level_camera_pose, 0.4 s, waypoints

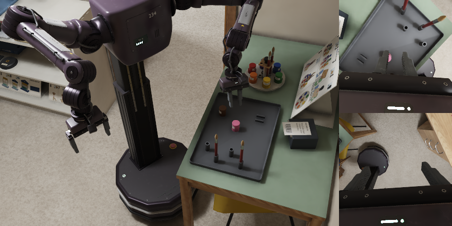R -340 1018 843, 0 100 0, -82 0 -58, 110. L 186 1209 1166, 7 96 -29, -97 0 -23, 28. Base. Camera 1447, -6 73 68, 100 8 0
R415755461500600500418500442110 L546802541507596471403500477028 B500500500

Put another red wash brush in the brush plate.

L523811515508595470403500475028
